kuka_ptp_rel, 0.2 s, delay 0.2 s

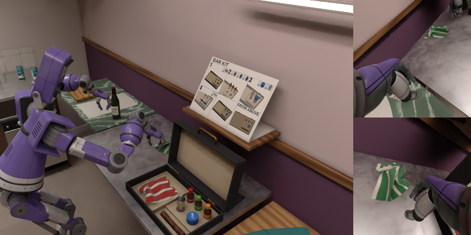R joints 79 38 -41 101 31 -101 70, 587 -232 92, -1 12 -99, 82 -57 -8, 36, tips 15 21 124, 21 72 126, 4 73 125, -12 73 121. L joints 109 76 -76 116 80 -61 18, 499 270 150, 0 0 -100, -91 42 0, 25, tips 15 -27 124, 21 -66 125, 4 -67 125, -12 -67 122. Torso joints 411. Base. Camera -170 -1491 1077, 51 71 -48, 81 -59 0

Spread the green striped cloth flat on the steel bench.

R: PTP_REL {A1 3.51, A2 -7.91, A3 -3.34, A4 -10.86, A5 -4.69, A6 1.03, A7 1.37}
R: GRIP(36.2)
L: GRIP(24.2)
